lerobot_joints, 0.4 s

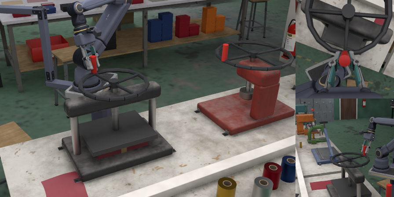R joints 24 -52 10 144 29 86 93, 211 88 352, 14 34 -93, 93 -37 0, 24. Camera 1454 717 934, -84 -27 -47, -31 95 1
{"j1.pos": 23.8, "j2.pos": -52.2, "j3.pos": 9.8, "j4.pos": 144.2, "j5.pos": 29.1, "j6.pos": 86.1, "j7.pos": 92.7, "grip.pos": 25}

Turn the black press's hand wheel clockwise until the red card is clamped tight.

{"j1.pos": 16.0, "j2.pos": -61.1, "j3.pos": 18.3, "j4.pos": 144.4, "j5.pos": 38.7, "j6.pos": 94.4, "j7.pos": 93.1, "grip.pos": 14}
